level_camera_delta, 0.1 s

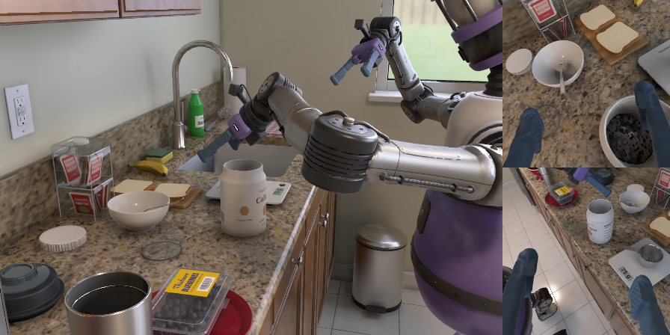R 264 181 1359, -57 54 -62, -55 30 78, 100. L -73 311 1100, -62 66 42, 56 -1 83, 100. Camera 1438, 0 31 95, 100 1 0

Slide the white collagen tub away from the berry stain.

R500500500500500500500 L550501502504504506501
